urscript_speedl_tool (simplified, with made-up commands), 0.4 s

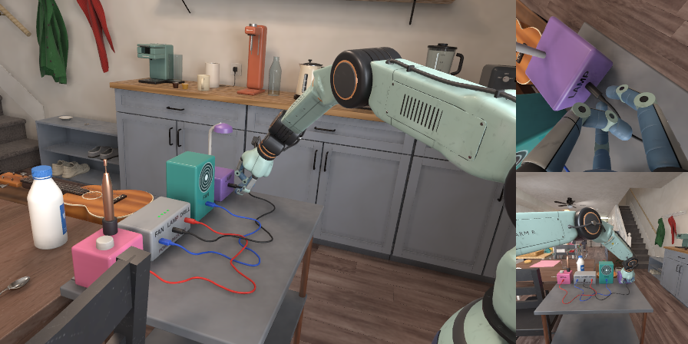R -32 428 1064, -49 82 31, 82 55 -17, 24, tips 0 28 102, 14 7 147, -14 8 146. Base. Camera 471, 2 34 94, 100 -6 0

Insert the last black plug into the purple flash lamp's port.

speedl(in_tool([0.002, 0.011, -0.137, -0.01, 0.00, 0.00]), a=5)
rq_move(212)
set_thumb([0.000, 0.000, 0.000])
set_index([0.000, 0.000, 0.000])
set_middle([0.000, 0.000, 0.000])
set_base([0.000, 0.000, 0.000])
